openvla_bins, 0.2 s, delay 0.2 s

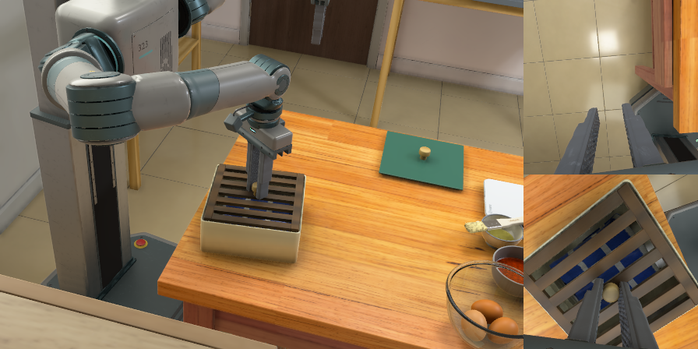R -9 29 1333, -7 80 59, -62 -50 60, 21. L 158 -393 1833, -7 81 59, -20 57 -80, 32. Base. Camera 917, 7 -80 -59

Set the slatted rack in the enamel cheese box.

127 135 133 128 128 128 0 128 128 128 128 128 128 63 128 128 128
